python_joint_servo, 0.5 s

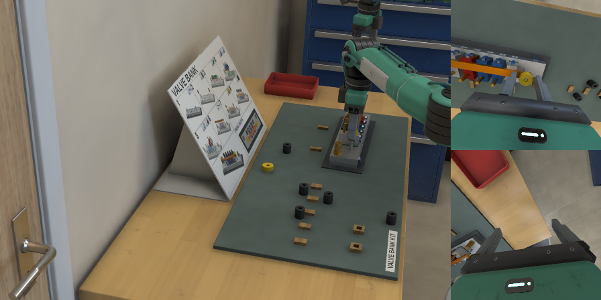R joints 92 15 -85 68 -91 96 -127, 704 -51 152, 0 0 -100, 0 -100 0, 110. L joints 85 71 -84 111 88 -91 58, 521 400 96, 0 0 -100, -31 95 0, 40. Torso joints 571. Base. Camera -92 1880 837, 50 -74 -46, -82 -57 2
right.servo_j([1.602, 0.260, -1.478, 1.183, -1.583, 1.674, -2.218])
right.gripper.move(0.110)
left.servo_j([1.477, 1.235, -1.468, 1.937, 1.541, -1.595, 1.019])
left.gripper.move(0.040)
torso.move(0.571)
base.move(0.000, 0.000, 0.000)

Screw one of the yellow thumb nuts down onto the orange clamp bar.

right.servo_j([1.597, 0.261, -1.481, 1.185, -1.586, 1.669, -2.217])
left.servo_j([1.434, 1.238, -1.428, 1.939, 1.530, -1.593, 2.124])
torso.move(0.574)
